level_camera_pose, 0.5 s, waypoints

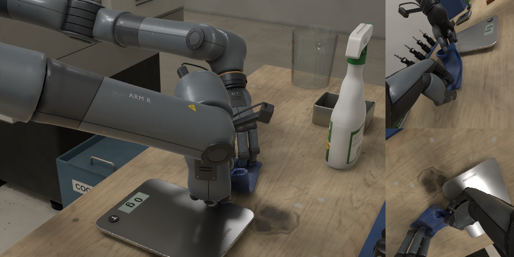R 47 486 759, 14 53 83, -8 85 -53, 2, tips 17 38 123, 24 57 124, 6 57 124, -14 43 57. L 71 517 880, 2 100 -8, -21 8 97, 20, tips 17 -30 122, 25 -67 124, 6 -67 124, -14 -65 121. Camera 536, 0 45 89, 100 1 0
R512621440514553583492585447002t500500500i500500500m500500500r500500500 L518629470502600492479508597020t500500500i500500500m500500500r500500500

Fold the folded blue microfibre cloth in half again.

R512622440514553583492585447000t500505498i500497499m500498499 L518629468499600504478496597015t500497500i500502500m500502501r500503500
